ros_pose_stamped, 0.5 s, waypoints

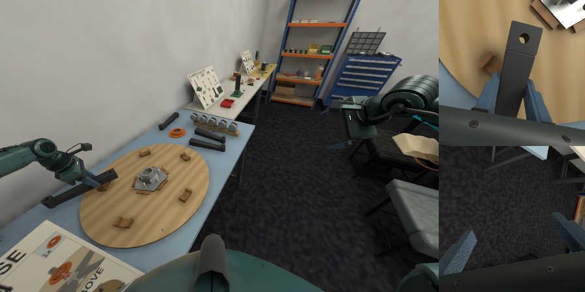R 512 -384 308, 62 0 -78, 78 0 62, 110. L 498 493 86, 16 -20 -97, -78 -62 0, 33. Base. Camera 115 -3 581, 77 -3 -64, -4 -100 0
right_pose: {position: {x: 0.5123, y: -0.3837, z: 0.3083}, orientation: {x: 0.668, y: 0.667, z: 0.234, w: 0.233}}
right_gripper: {position: 0.1100}
left_pose: {position: {x: 0.4981, y: 0.4929, z: 0.0859}, orientation: {x: 0.894, y: -0.431, z: 0.113, w: 0.055}}
left_gripper: {position: 0.0333}
base: {forward: 0.0000, left: 0.0000, turn_left: 0.000}

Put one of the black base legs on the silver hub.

right_pose: {position: {x: 0.5122, y: -0.3838, z: 0.3084}, orientation: {x: 0.668, y: 0.667, z: 0.234, w: 0.233}}
left_pose: {position: {x: 0.5288, y: 0.4285, z: 0.0926}, orientation: {x: 0.786, y: -0.605, z: 0.097, w: 0.075}}
left_gripper: {position: 0.0004}
base: {forward: 0.0002, left: 0.0000, turn_left: 0.000}
